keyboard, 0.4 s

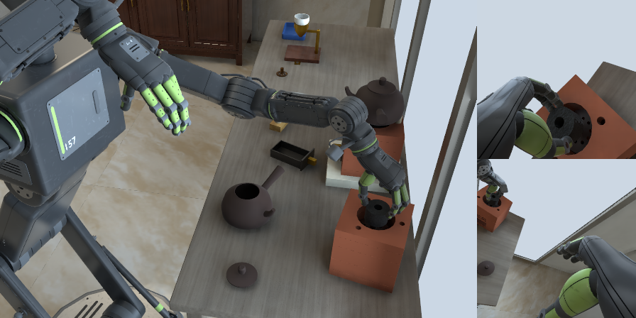R -144 481 743, 0 100 0, 90 0 -44, 96, tips 15 -12 123, 21 106 124, 4 106 125, -13 107 122, -28 104 102. L 307 799 853, 1 100 0, -83 0 55, 45, tips 15 -17 124, 24 -76 126, 7 -77 126, -10 -43 56, -22 -41 51. Base. Camera 984, 0 62 79, 100 0 0

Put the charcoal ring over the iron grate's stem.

L> f26 s1 x14
